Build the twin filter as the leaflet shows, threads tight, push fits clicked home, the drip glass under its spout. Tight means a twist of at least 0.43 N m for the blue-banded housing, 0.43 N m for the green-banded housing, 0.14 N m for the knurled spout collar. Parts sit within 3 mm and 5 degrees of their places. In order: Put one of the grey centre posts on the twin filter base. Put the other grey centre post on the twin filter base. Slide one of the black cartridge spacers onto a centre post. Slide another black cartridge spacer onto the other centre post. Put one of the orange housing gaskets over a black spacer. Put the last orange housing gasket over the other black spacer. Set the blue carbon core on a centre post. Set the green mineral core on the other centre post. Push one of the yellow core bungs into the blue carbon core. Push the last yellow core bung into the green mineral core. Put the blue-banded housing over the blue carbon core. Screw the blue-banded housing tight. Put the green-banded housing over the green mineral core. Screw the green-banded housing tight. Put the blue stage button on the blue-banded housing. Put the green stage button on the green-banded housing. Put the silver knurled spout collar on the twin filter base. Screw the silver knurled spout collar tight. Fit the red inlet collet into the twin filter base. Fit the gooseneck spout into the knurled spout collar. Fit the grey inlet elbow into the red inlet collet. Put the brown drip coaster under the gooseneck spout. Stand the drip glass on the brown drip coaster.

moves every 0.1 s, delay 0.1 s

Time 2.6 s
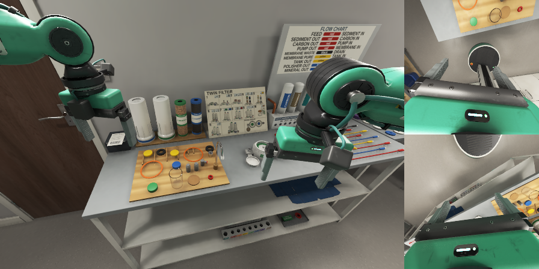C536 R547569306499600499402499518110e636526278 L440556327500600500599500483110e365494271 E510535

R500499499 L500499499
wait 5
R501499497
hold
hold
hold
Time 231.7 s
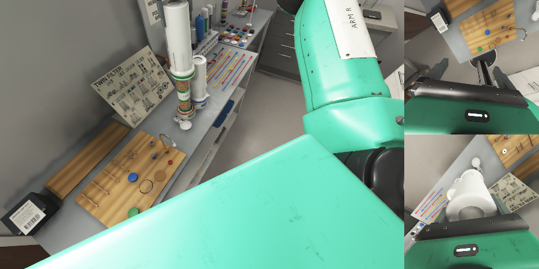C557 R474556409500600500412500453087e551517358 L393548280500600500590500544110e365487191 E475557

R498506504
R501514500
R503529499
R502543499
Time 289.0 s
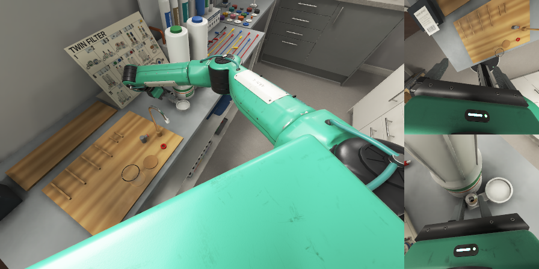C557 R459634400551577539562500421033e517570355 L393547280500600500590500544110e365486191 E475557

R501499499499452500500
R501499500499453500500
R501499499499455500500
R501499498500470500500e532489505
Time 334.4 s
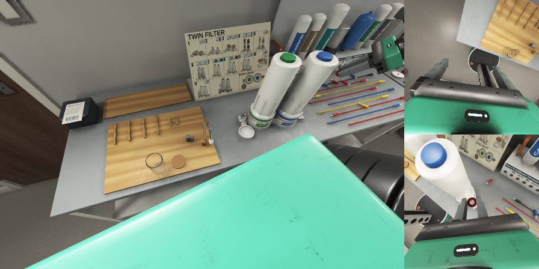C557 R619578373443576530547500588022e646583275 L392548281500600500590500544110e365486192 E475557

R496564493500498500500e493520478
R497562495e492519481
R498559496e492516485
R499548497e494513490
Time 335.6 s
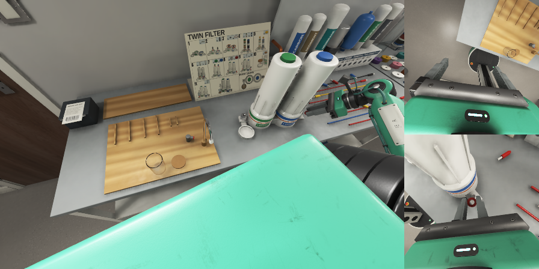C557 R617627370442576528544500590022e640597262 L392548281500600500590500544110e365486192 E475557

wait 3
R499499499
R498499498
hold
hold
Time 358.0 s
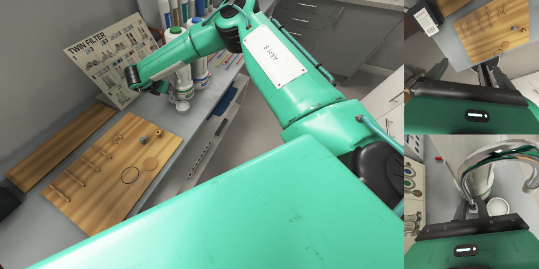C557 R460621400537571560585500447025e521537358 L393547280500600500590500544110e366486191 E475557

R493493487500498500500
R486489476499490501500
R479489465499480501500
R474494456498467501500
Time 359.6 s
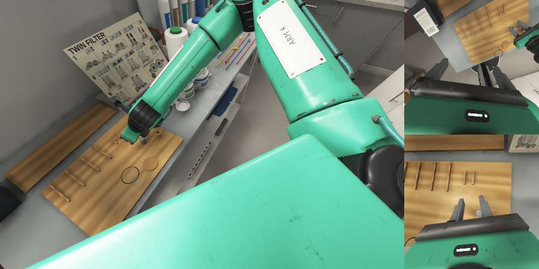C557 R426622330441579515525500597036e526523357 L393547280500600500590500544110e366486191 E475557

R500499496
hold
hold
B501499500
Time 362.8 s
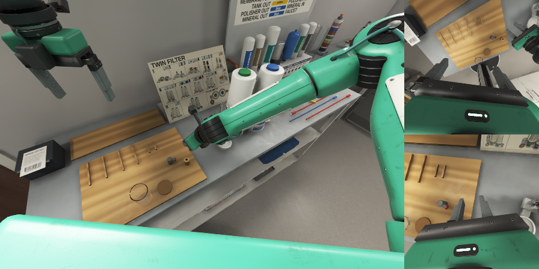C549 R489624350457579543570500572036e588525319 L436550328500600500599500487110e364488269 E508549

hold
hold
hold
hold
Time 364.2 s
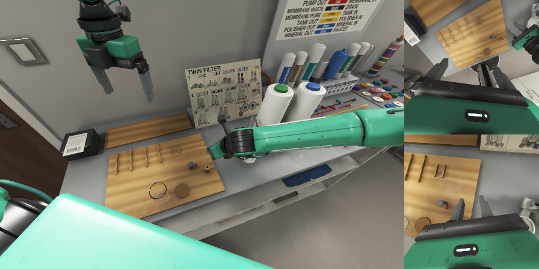C547 R507625349463579549580500560036e612547301 L451550336500600500596500472110e372489288 E517547

Re509546491
R502500499e506536492
R501499499500500500500e502519496
hold
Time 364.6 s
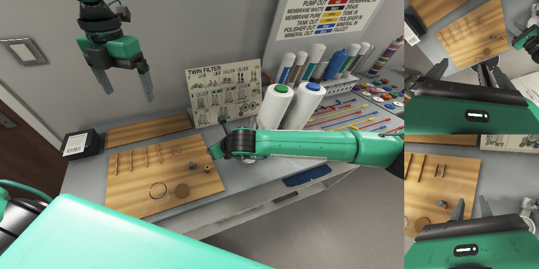C547 R507625349463579549580500560036e616565298 L451551336500600500596500472110e371489288 E517547

hold
hold
R496500496500496500500
R489500492499491500500
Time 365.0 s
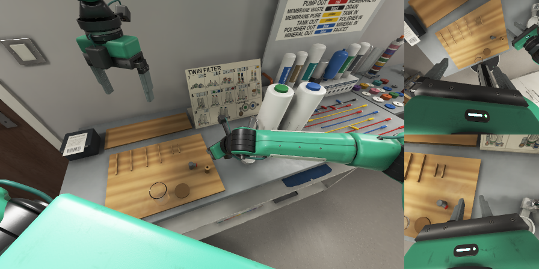C547 R507625350463579549580500560036e616566298 L451551336500600500596500472110e372489288 E517547

R478501487499482499500
R469502482499473499500e486485511
R466502480499469499500e482483513
R469500480499471499500
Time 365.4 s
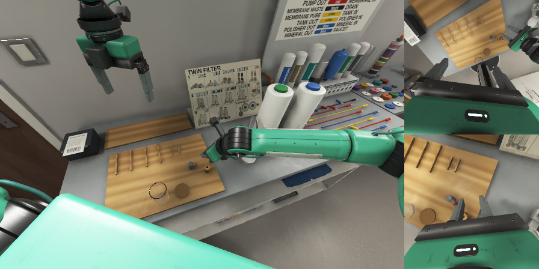C547 R498626345454580537562500578036e613563300 L451550336500600500596500472110e371489288 E517547

R474499482499476499500
R480499486499482499500
R488503492499489499500
R494506495500494500500
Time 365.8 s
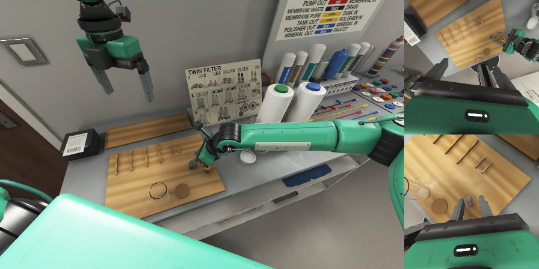C547 R488626339445581520534500594036e606559305 L451551336500600500596500472110e372489288 E517547

R498506497
R500504498
hold
hold
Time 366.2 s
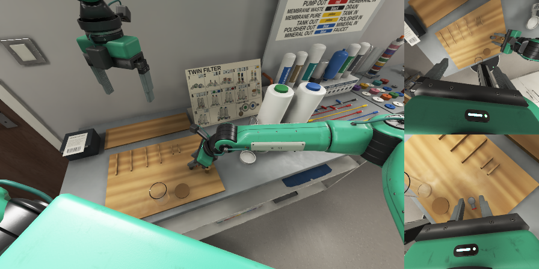C547 R485628337444582515527500596036e604560305 L451551336500600500596500472110e372489288 E517547

hold
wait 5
R499504499
R498508498
R498513498
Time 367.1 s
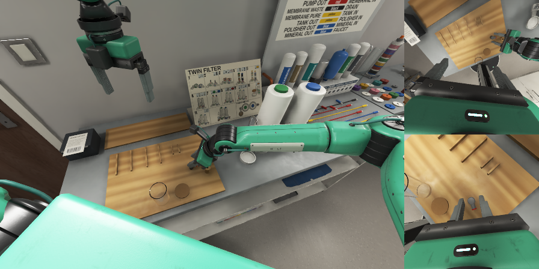C547 R485630337444582515527500596036e604561306 L451551336500600500596500472110e372489288 E517547

R498516498
R498515498500499500500
R499511499
hold
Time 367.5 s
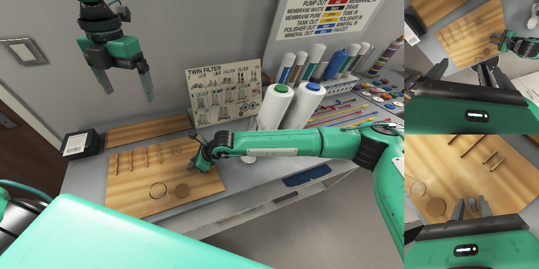C547 R484636337444582515526500597036e602565306 L451551336500600500596500472110e372489288 E517547

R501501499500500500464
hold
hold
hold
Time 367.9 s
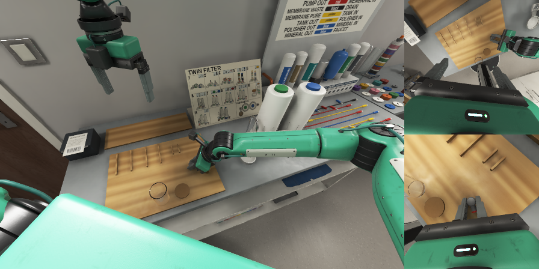C547 R484637337444582515526500597020e602566306 L451551336500600500596500472110e372489288 E517547

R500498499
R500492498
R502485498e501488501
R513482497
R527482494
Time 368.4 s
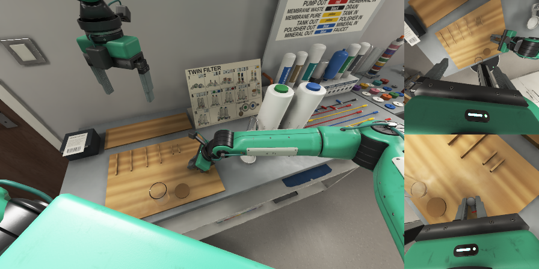C547 R484634337444582515526500597019e602564306 L451551336500600500596500472110e372489288 E517547

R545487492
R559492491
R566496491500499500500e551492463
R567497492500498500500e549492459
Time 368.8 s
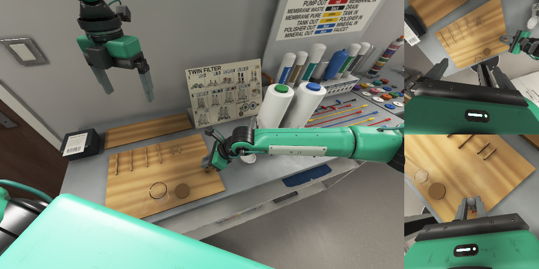C547 R498629335444582515526500596020e618559297 L452551336500600500596500472110e372489288 E517547

R567497494500497500500e545496456
R567497495499497499500e540499455
R567495497499497499500e536501454
R567494499500496500500e531500455
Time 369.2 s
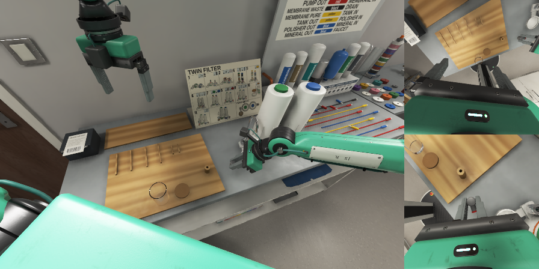C547 R529628333444582513523500597019e637557279 L451551336500600500596500472110e371489288 E517547

R566493502500496500500
R566490505500496500500
R566490507499496500500
R565490511500496500500
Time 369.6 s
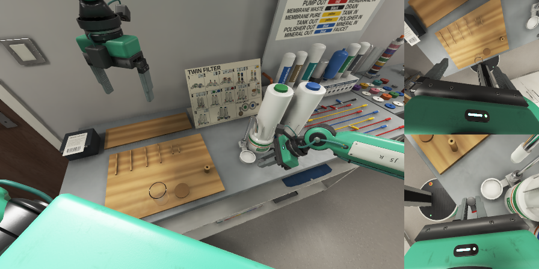C547 R557625334443582511518500598019e649557260 L451550336500600500596500472110e371489288 E517547

R564490514500496500500
R563491518500497499500e503499492
R561492523500497499500e499497503
R559494528500497500500e495499513
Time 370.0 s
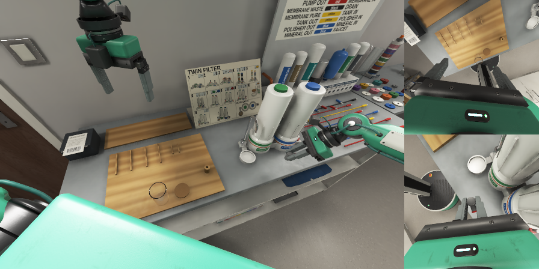C547 R581621339442581508514500599019e653557252 L451550336500600500596500472110e371489289 E517547

R554498535500497500500
R549501542500497499500
R541506548500497499500
R533509550
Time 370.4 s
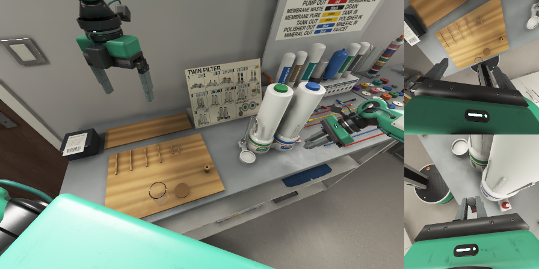C547 R608620355442581505509501600019e649558260 L451550336500600500596500472110e371489289 E517547

R521510542
R512508532
R507506521
R503506514
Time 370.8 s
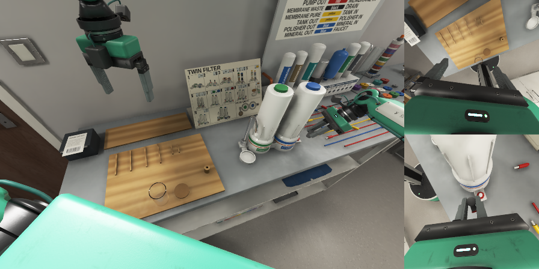C547 R619624372442581504507501600019e637563278 L451550336500600500596500472110e371489288 E517547

R501507507
R499508502
R499506499
R499503499
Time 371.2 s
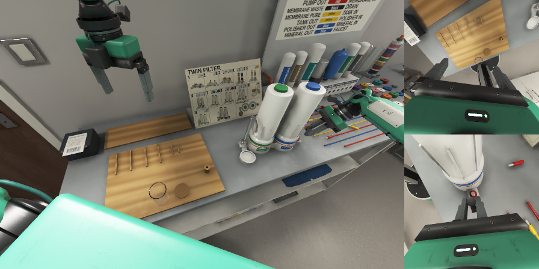C547 R620627377443582504507500600019e632565284 L451550336500600500596500472110e371489288 E517547

hold
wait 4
R499499499
hold
hold
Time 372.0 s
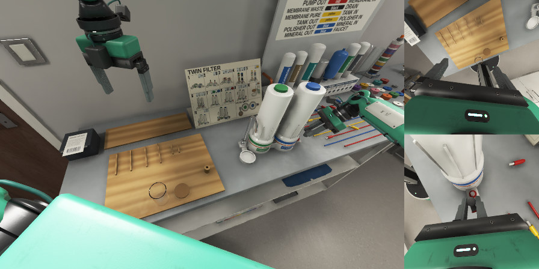C547 R620628377443582504507500600019e631565284 L451550336500600500596500472110e371489288 E517547

hold
R499499498
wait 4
R493500500500499500500
R487501501
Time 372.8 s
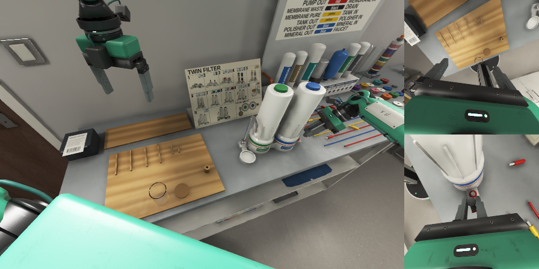C547 R620628377443582504507500600019e631565284 L451550336500600500596500472110e371489288 E517547

R483502502500498500500
R485502502
R490503501
R497504499
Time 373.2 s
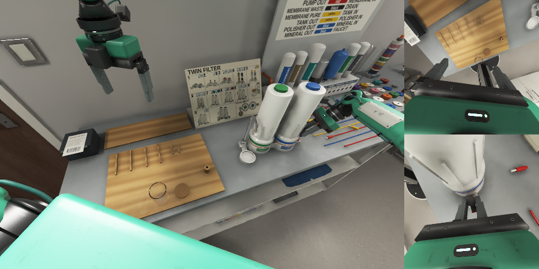C547 R614629378443582503505500600019e630566285 L451550336500600500596500472110e371489288 E517547

R500505498
R500507498
R500507499
R499508499
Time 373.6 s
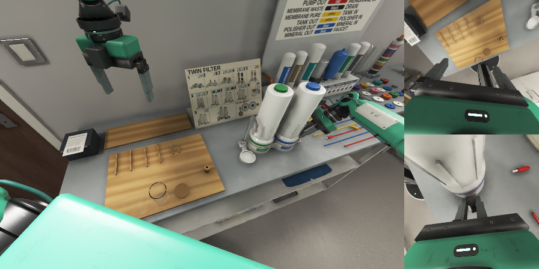C547 R613631378442582503505500600019e630567286 L451550336500600500596500472110e371489288 E517547

hold
hold
hold
R498504499
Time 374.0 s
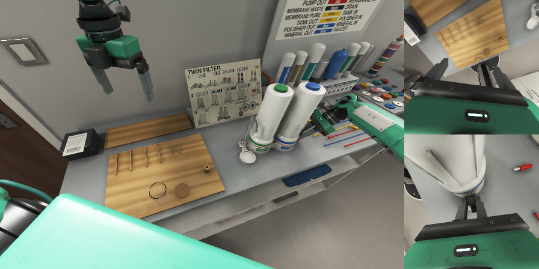C547 R613633378443582503505500600019e629568286 L451550336500600500596500472110e371489288 E517547

R497508499
R496512499
R496515499
hold
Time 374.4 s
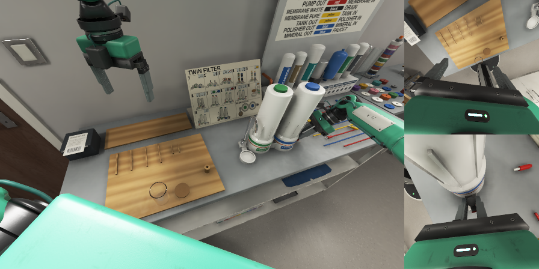C547 R613634379442582504505499600019e629569287 L451550336500600500596500472110e372489289 E517547

hold
R497509499
R498504499
R499500499e499496502
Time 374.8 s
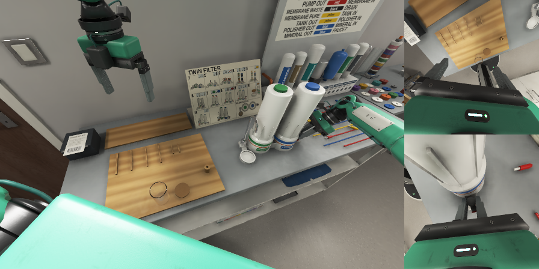C547 R614634379442582503505500600019e629569288 L451550336500600500596500472110e372489290 E517547

R499497499
R499496499
hold
hold
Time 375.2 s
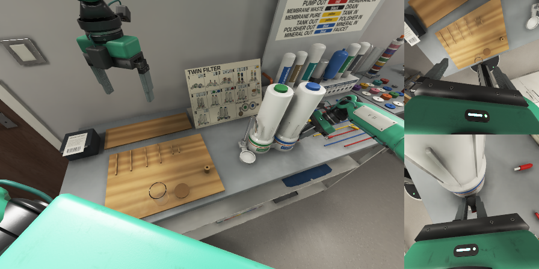C547 R613634378442582503505500600019e629568286 L451550336500600500596500472110e371489288 E517547

R499496499500500500511
hold
hold
hold
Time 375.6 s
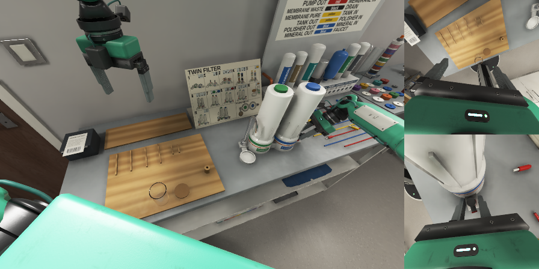C547 R613633378442582503505500600030e630568285 L451551336500600500596500472110e371489288 E517547

R502496499
R506489498
R509482494
R510477487500501500500
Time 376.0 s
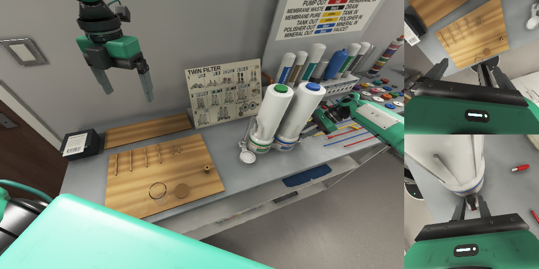C547 R615631378442582503505500600030e630567286 L451551336500600500596500472110e371489288 E517547

R505478474500502501500
R495483459500503501500
R484489448500503502500
R471493444500504502500
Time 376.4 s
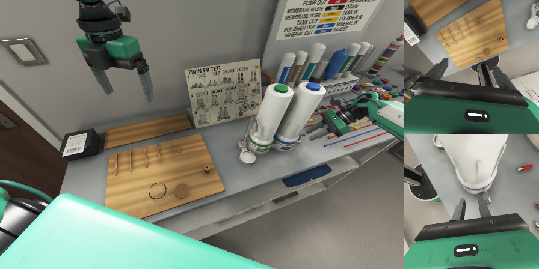C547 R615623366442581505509500600030e641562273 L451551336500600500596500472110e371489288 E517547

R459497447500504502540e525494450
R448500453500504503540e517494462
R442501463500504503529
R437502471500505503500
